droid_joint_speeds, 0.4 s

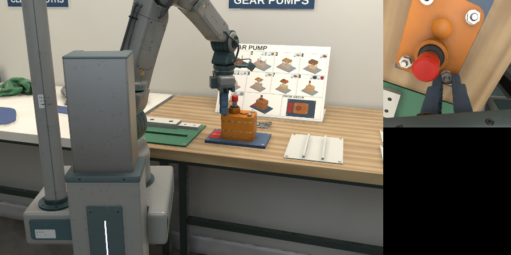R joints -75 -14 -116 120 -15 55 48, 319 -288 101, 0 0 -100, -99 -16 0, 12. Torso joints 448. Camera -1068 -212 492, 95 2 -31, 2 -100 -1

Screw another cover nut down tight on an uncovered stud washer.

[-0.05, 0.01, -0.06, 0.00, 0.03, 0.00, 0.22, 1.00, 0.000]
